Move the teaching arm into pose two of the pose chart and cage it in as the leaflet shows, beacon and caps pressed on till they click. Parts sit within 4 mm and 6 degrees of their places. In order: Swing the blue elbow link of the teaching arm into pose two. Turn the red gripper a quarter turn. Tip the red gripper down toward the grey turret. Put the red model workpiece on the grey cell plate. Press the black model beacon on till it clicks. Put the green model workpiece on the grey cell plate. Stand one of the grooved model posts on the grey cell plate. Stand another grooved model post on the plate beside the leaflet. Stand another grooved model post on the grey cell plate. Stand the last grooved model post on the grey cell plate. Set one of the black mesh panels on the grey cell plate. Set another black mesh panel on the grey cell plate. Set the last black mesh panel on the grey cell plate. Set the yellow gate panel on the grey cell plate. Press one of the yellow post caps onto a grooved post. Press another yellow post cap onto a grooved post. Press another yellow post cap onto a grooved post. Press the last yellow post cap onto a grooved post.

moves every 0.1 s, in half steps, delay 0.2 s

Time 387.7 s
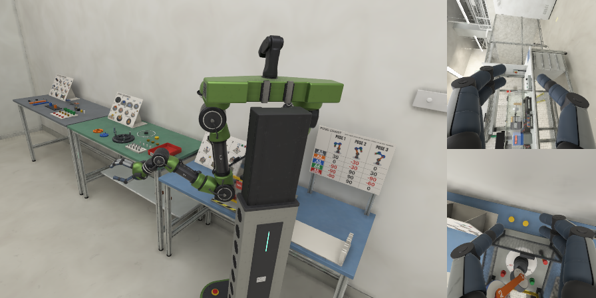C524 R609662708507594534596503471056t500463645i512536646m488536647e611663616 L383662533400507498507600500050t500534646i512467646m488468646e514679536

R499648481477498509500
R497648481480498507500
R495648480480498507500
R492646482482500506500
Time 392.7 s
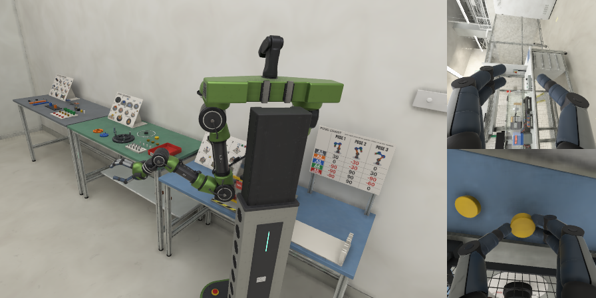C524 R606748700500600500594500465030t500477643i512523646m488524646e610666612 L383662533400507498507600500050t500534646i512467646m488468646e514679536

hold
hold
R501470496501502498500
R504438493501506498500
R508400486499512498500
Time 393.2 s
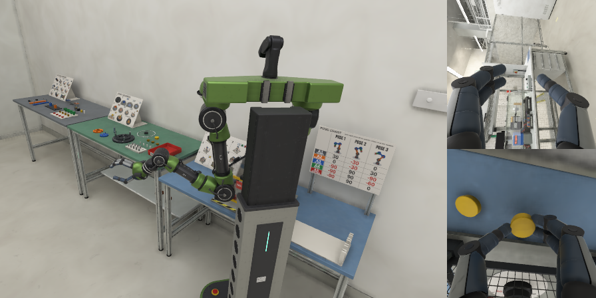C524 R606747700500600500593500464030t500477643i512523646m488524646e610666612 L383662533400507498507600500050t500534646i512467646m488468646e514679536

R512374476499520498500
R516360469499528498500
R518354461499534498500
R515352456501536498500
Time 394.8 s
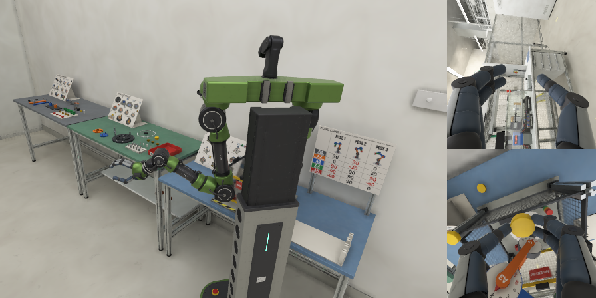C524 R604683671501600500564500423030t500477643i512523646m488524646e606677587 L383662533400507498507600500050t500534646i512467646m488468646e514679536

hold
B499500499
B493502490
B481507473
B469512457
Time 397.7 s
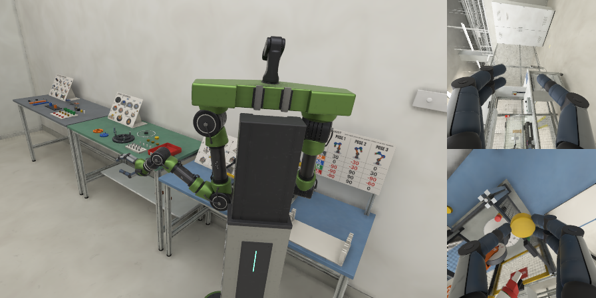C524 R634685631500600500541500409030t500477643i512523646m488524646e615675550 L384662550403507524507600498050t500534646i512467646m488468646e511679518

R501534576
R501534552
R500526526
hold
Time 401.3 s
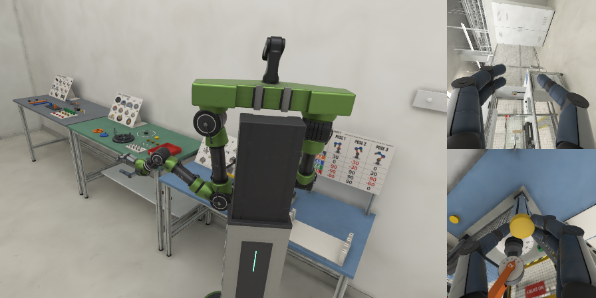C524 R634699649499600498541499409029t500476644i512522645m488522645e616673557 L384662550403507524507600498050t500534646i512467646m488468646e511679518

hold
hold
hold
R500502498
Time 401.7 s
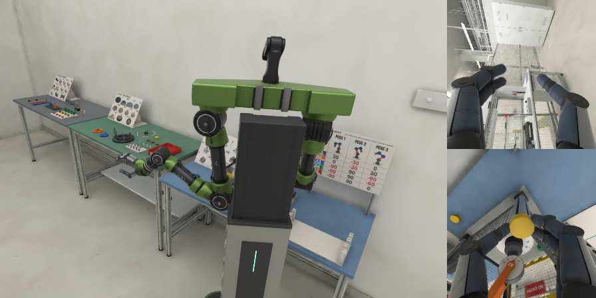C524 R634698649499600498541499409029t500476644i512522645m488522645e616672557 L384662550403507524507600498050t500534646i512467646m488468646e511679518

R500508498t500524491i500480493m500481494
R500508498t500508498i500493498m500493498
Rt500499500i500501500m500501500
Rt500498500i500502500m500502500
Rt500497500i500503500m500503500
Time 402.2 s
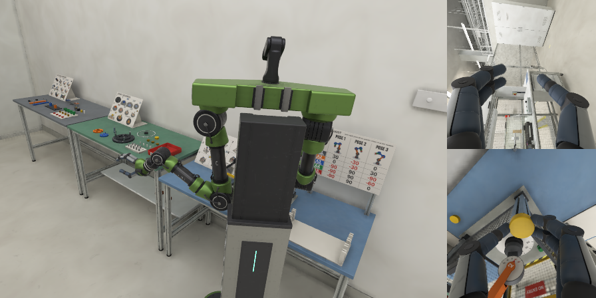C524 R634699649499600498541499409031t500475644i512522645m488523645e616672557 L384662550403507524507600498050t500534646i512467646m488468646e512679518

Rt500497500i500503500m500503500
Rm500503500
Rt500499500
R500496496t500497500i500505500m500504500
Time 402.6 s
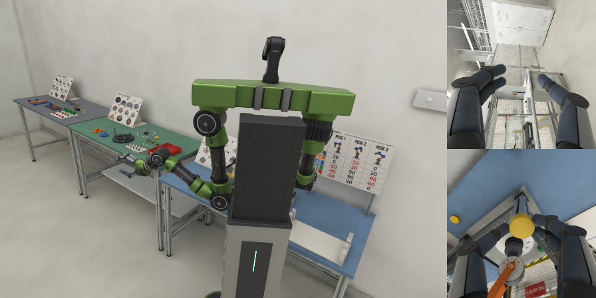C524 R634700649499600499541499409038t500471645i512526646m488526645e616673557 L384662550403507524507600498050t500534646i512467646m488468646e512679518

R500480498t500492501i500510501m500509501
R500456498t500491501i500510501m500509501
R500426498m500508501
R500402492t500498500i500502500m500502500
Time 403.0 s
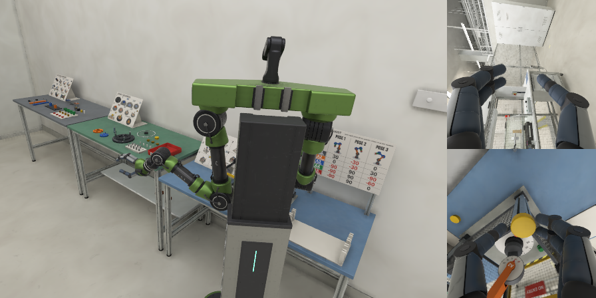C524 R634697649499600499541499409052t500465645i512534646m488534646e616672557 L384662550403507524507600498050t500534646i512467646m488468646e512679518

R500396466
R499402440
R499422428
R499442432
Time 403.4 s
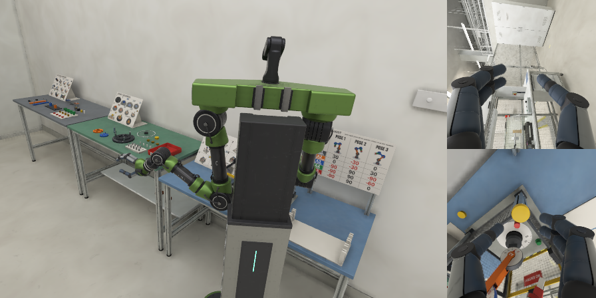C524 R634682645499600499541499409057t500463645i512536646m488536646e618671560 L384662550403507524507600498050t500534646i512467646m488468646e512679518

R499464452
hold
hold
hold
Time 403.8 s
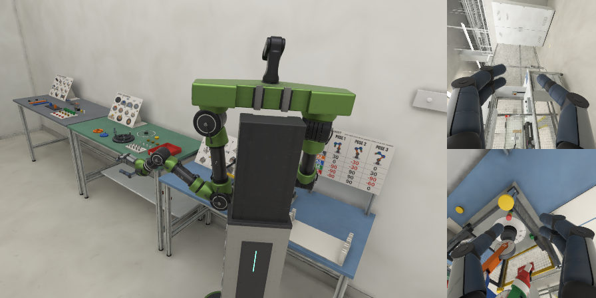C524 R634675637499600499541500409057t500463645i512536646m488536646e618672558 L384662550403507524507600498050t500534646i512467646m488468646e512679518

hold
hold
B501500501
B507496508
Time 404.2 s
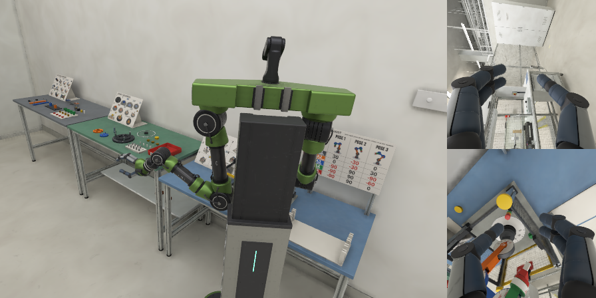C524 R634675637499600499541499409057t500463645i512536646m488536646e618672558 L384662550403507524507600498050t500534646i512467646m488468646e512679518

B518490520
B531484533
B541479544
B548476552
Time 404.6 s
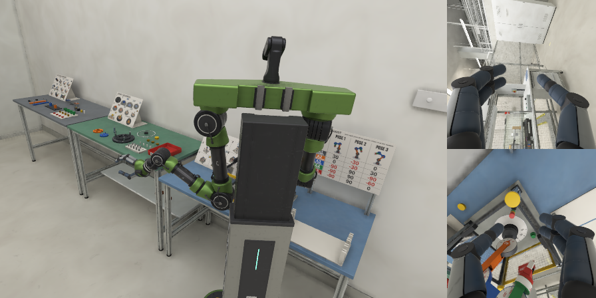C524 R630673647499600499546500411057t500463645i512536646m488536646e619672569 L385662546402507518507600499050t500534646i512467646m488468646e514679523

B551475555
B550475553
B544478548
B535483539
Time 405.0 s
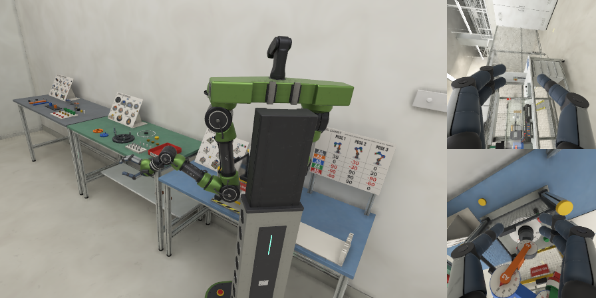C524 R617675683499600498560499420057t500463645i512536646m488536646e617672601 L391662544400507502507600499050t500534646i512467646m488468646e522679539

B523488527
B511494513
hold
hold
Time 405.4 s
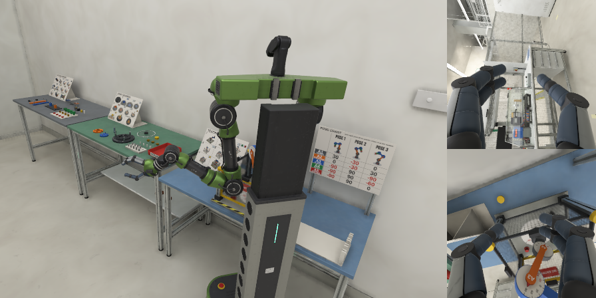C524 R606675699499600498566499425057t500463645i512536646m488536646e614672617 L394662541400507494507600500050t500534646i512467646m488468646e525679548

hold
hold
hold
hold
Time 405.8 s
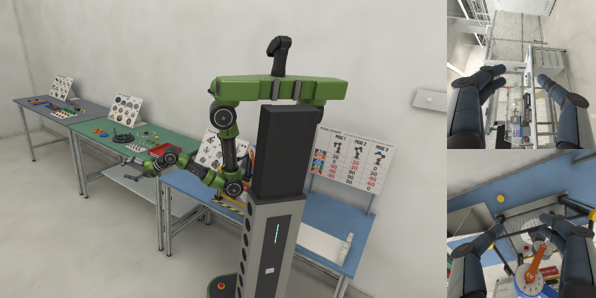C524 R606674697499600498566499425057t500463645i512536646m488536646e614672617 L394662539400507494507600500050t500534646i512467646m488468646e525679548

hold
hold
R490524499495492503500
R479554508493482504500
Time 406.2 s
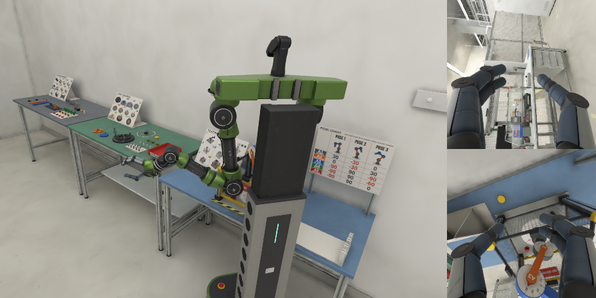C524 R606675698499600498566499425057t500463645i512536646m488536646e614672618 L394662540400507494507600500050t500534646i512467646m488468646e525679548

R464592516489470507500 L500500500
R456616520488464511500
R455632518492464514500
R456640516495466515500
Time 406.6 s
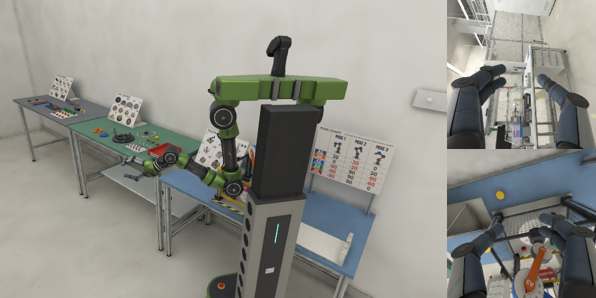C524 R602686700497600493576498435057t500463645i512536646m488536646e614672617 L394662540400507494507600500050t500534646i512467646m488468646e525679548

R461644513501468517500
R464646514504470520500
R465646519509474519500
R463644526512478516500
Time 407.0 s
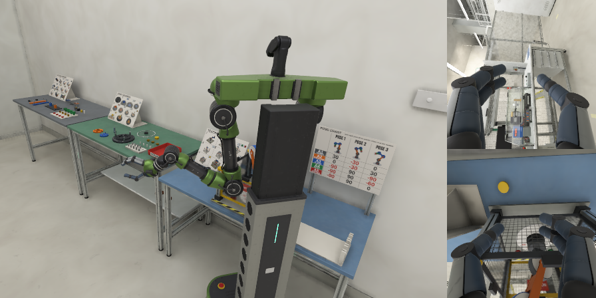C524 R595709703490599489586503450056t500463645i512536646m488536646e613673616 L394662540400507494507600500050t500534646i512467646m488468646e525679548

R457638539515480505500
R456628549517484491500
R464600552517488478500
R477572547515492471500
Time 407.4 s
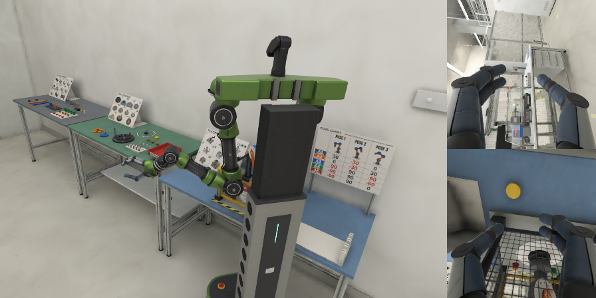C524 R588732709486599494591510461056t500463645i512536646m488536646e612671619 L394662540400507494507600500050t500534646i512467646m488468646e525679548

R488538532511494476500
R497516518
hold
R501500502
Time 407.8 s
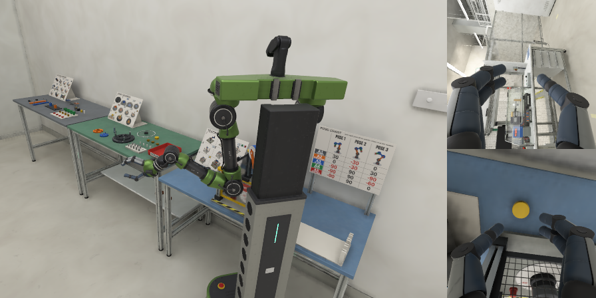C524 R586741715499600499594500465056t500463645i512536646m488536646e609668624 L393662540400507494507600500050t500534646i512467646m488468646e525679548

hold
hold
R500522500
R500546500499502502500
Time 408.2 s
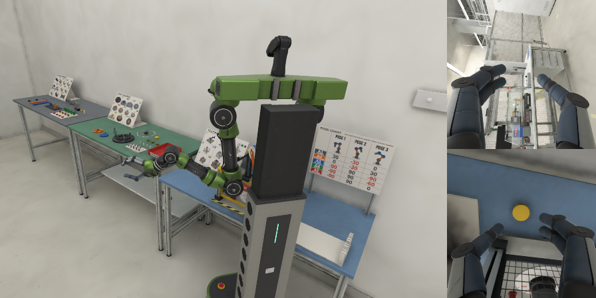C524 R586741716500600500594500465056t500463645i512536646m488536646e608668625 L394662540400507494507600500050t500534646i512467646m488468646e525679548

R500562500
R501566498
R501560498
R501552498
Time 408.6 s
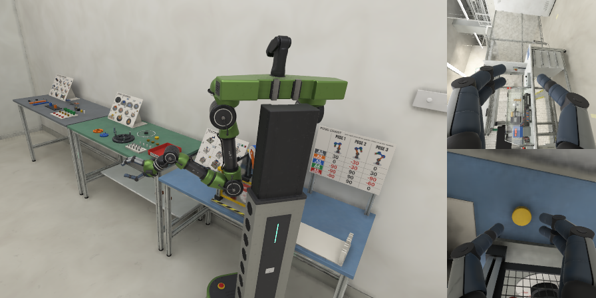C524 R586749716499600500593500464056t500463645i512536646m488536646e608666628 L394662540400507494507600500050t500534646i512467646m488468646e525679548

R501536498
hold
hold
Rt500504500i500496500m500496500
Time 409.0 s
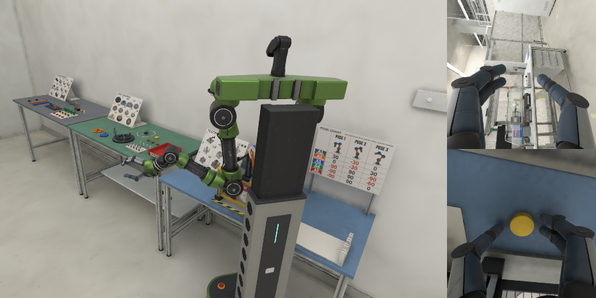C524 R586757716499600500593500464056t500463645i512536646m488536646e608663632 L394662540400507494507600500050t500534646i512467646m488468646e525679548

Rt500505500i500495500m500495500
hold
Rt500505500i500495500m500495500
Rt500505500i500495500m500495500
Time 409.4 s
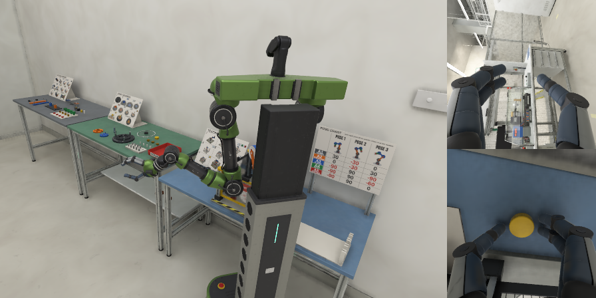C524 R586757716500600500593500464049t500467645i512533646m488532646e608663632 L394662540400507494507600500050t500534646i512467646m488468646e525679548

Rt500505500
Rt500505500i500495500m500495500
Rt500505500i500495500m500496500
Rt500505500m500496500
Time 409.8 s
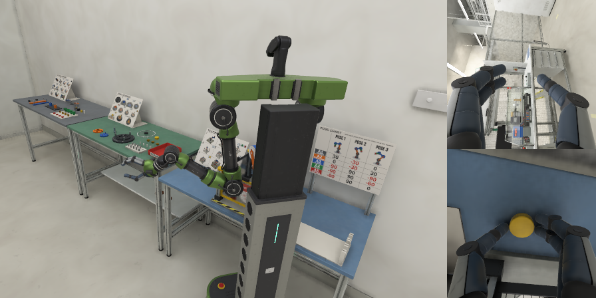C524 R586757716500600500593500464040t500472645i512530646m488527646e608663632 L394662540400507494507600500050t500534646i512467646m488468646e525679548

Rt500500501i500495500m500499500
Rt500499500i500496500m500501500
Rt500501500i500500501m500499500
Rt500514495i500492497m500490497
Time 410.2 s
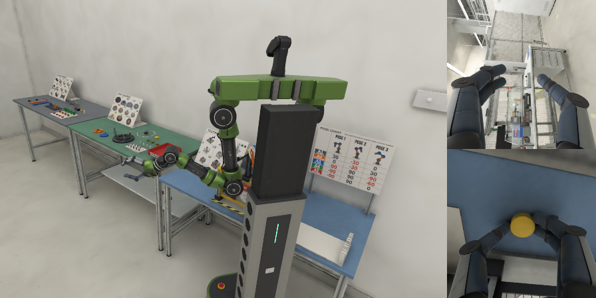C524 R586756716499600500593501464035t500474646i512525647m488526647e608663632 L394662540400507494507600500050t500534646i512467646m488468646e525679548

Rt500527489i500482494m500480494
R501498498t500535483i500474490m500473490
R501484498t500532484m500473490
R501468498i500474490m500472490
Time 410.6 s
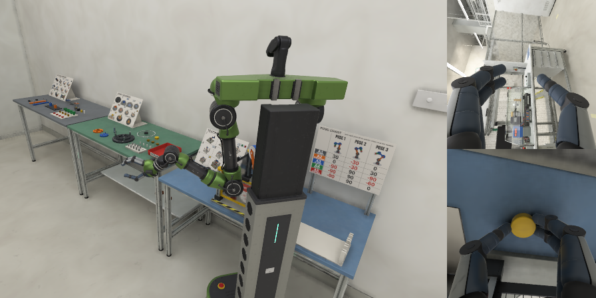C524 R586757716500600500593500464030t500478644i512525646m488525646e608663632 L394662540400507494507600500050t500534646i512467646m488468646e525679548

R501452498t500530485
R501448496t500529486
R501458498
hold
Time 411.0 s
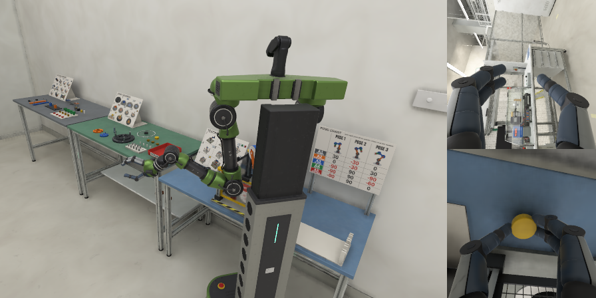C524 R586751716499600500593501464029t500479643i512524646m488525646e608666628 L394662540400507494507600500050t500534646i512467646m488468646e525679548

hold
hold
hold
hold
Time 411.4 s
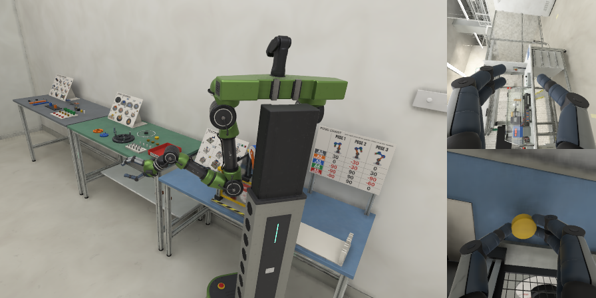C524 R586748716499600500593501464029t500479643i512524646m488525646e608667627 L394662540400507494507600500050t500534646i512467646m488468646e525679548

hold
R513490479495504503500
R527484458488508507500
R549486429479514513500
R564490406473520519500
R577486396470526524500
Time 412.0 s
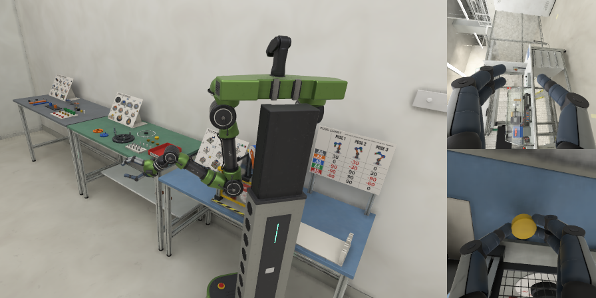C524 R588747712497600496592501462029t500479643i512524646m488525646e610669623 L393662540400507494507600500050t500534646i512467646m488468646e525679548

R584474396470528529500
R586450407477530529500t500528487i500474490m500472489
R584426423486532527500
R576400443497532522500
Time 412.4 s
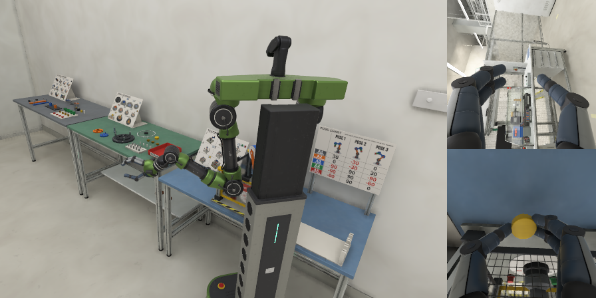C524 R599744696483597483586506449029t500479643i512524646m488525646e616674611 L394662540400507494507600500050t500534646i512467646m488468646e525679548

R566384459508528515500
R552372472516524509500
R540364479520522504500
R523360480523518499500
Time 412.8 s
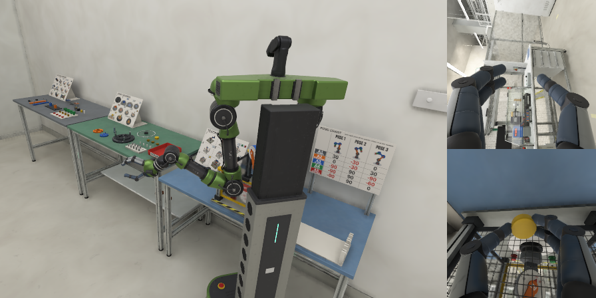C524 R611729688469594487575516435029t500479643i512524646m488525646e618678599 L394662540400507494507600500050t500534646i512467646m488468646e525679548

R506358479526516495500
R483360474527510494500
R464366468528506492500
R440378463526500491500
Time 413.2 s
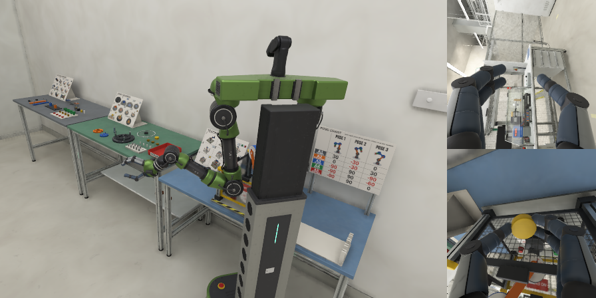C524 R615707685469595502568524431029t500479643i512524646m488525646e617680591 L394662540400507494507600500050t500534646i512467646m488468646e525679548

R426390461521496492500
R425414465514492494500
R433436472510492495500
R455462482
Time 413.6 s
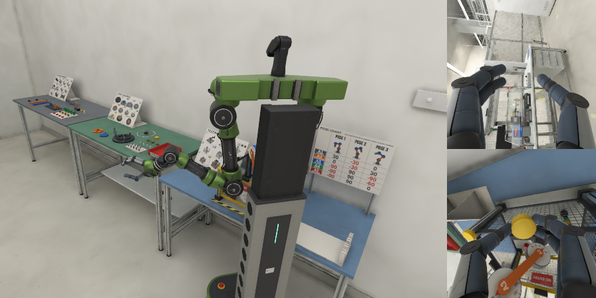C524 R606688680474595515569530434029t500479643i512524646m488525646e614680586 L394662540400507494507600500050t500534646i512467646m488468646e525679548

R476480491504496499500
hold
hold
hold
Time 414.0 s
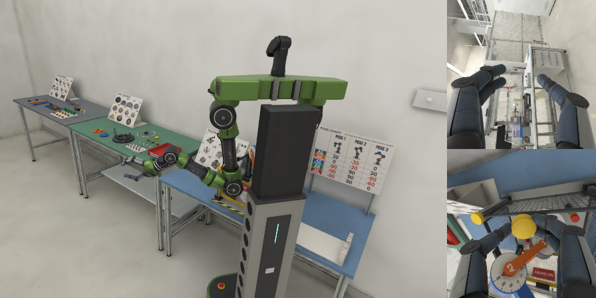C524 R598682678475595518572530437029t500479643i512524646m488525646e613680585 L393662540400507494507600500050t500534646i512467646m488468646e525679548

hold
Rt500527488i500473489m500471488 B498501499
B492504496
B483508491
